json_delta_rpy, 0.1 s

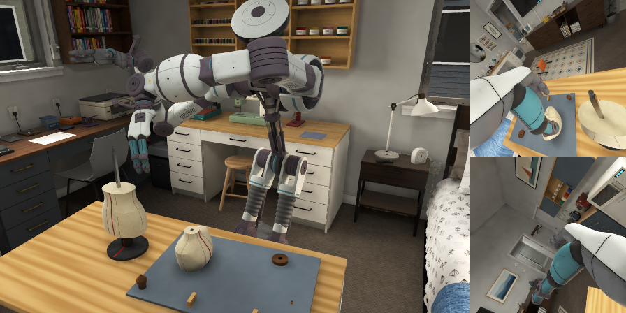R 604 -449 674, 87 49 6, 49 -87 2, 119, tips 21 -14 152, 30 130 154, 6 130 155. L 720 -37 358, -2 5 -100, -70 -72 -2, 76, tips 21 -10 153, 30 -106 154, 6 -107 154. Camera 1344 821 754, -74 -57 -35, -60 80 -2

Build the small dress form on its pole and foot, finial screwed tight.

{"right": {"position": {"x": -0.2, "y": -0.2, "z": 0.0}}, "left": {"position": {"x": -6.0, "y": 18.7, "z": -11.7}, "rotation": {"roll": -1.2, "pitch": -1.3, "yaw": 2.0}}}
